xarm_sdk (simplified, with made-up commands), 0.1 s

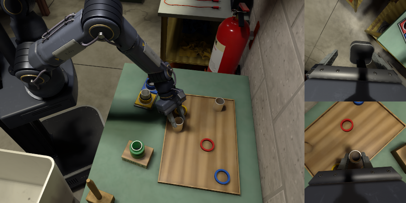R 477 -469 63, 15 -47 -87, -96 -29 0, 38. L 416 158 243, 0 0 -100, 0 -100 0, 110. Base. Camera 168 -881 870, 25 54 -80, 90 -43 -1
right.set_servo_cartesian([476.5, -469.3, 63.3, -179.8, -29.8, -72.9])
right.set_gripper_position(296)
left.set_servo_cartesian([416.4, 158.2, 242.8, -180.0, 0.1, 0.0])
left.set_gripper_position(850)
base.move(0.0, 0.0, 0.0)

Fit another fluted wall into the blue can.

right.set_servo_cartesian([476.6, -463.4, 88.1, -179.8, -29.8, -73.0])
right.set_gripper_position(274)
left.set_servo_cartesian([416.4, 158.0, 242.8, -180.0, 0.0, 0.0])
base.move(0.1, -0.1, 0.0)
